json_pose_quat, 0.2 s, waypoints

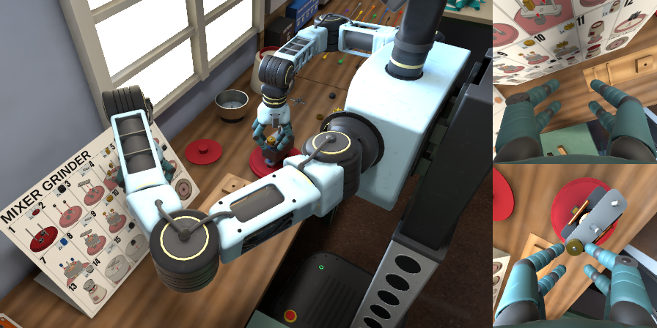R 328 6 135, 0 0 -100, -79 -61 0, 28, tips 19 -22 131, 19 22 131, -19 21 131, -19 -22 131. L 426 358 200, -1 0 -100, -23 -97 0, 43, tips 19 30 131, 19 -30 131, -19 -29 131, -19 30 131. Base. Camera -69 674 815, 42 -57 -70, -81 -58 0
{"right": {"position": [0.328, 0.006, 0.135], "rotation": [0.001, -0.898, 0.440, -0.001], "gripper": 0.028, "thumb": [0.019, -0.022, 0.131], "index": [0.019, 0.022, 0.131], "middle": [-0.019, 0.021, 0.131], "ring": [-0.019, -0.022, 0.131]}, "left": {"position": [0.426, 0.358, 0.200], "rotation": [0.001, 0.993, -0.117, -0.005], "gripper": 0.043, "thumb": [0.019, 0.030, 0.131], "index": [0.019, -0.030, 0.131], "middle": [-0.019, -0.029, 0.131], "ring": [-0.019, 0.030, 0.131]}, "base": [0.000, 0.000, 0.000]}

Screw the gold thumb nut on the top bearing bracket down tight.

{"right": {"position": [0.324, 0.002, 0.134], "rotation": [0.000, -0.957, 0.290, 0.000], "gripper": 0.019, "thumb": [0.019, -0.018, 0.131], "index": [0.019, 0.017, 0.131], "middle": [-0.019, 0.017, 0.131], "ring": [-0.019, -0.017, 0.131]}}
